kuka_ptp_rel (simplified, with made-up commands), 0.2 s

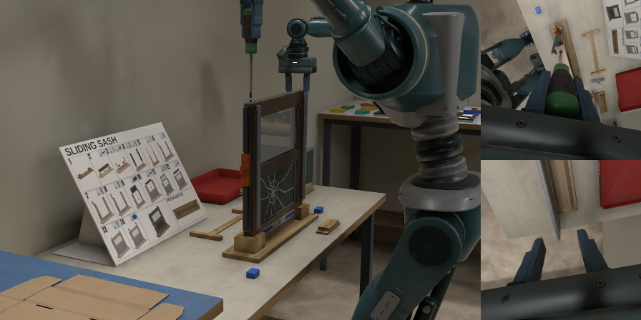R joints 106 64 -107 81 97 -90 -76, 489 -440 315, -1 -1 -100, 100 3 -1, 44. L joints 148 34 -116 104 137 -91 119, 365 135 523, 1 0 -100, 86 -50 0, 29. Torso joints 432. Base. Camera -308 1478 558, 45 -87 -21, -89 -46 0

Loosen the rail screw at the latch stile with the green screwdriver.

L: PTP_REL {A1 1.48, A2 -0.49, A3 -1.65, A4 0.28, A5 0.88, A6 0.92, A7 21.88}
L: GRIP(0.4)
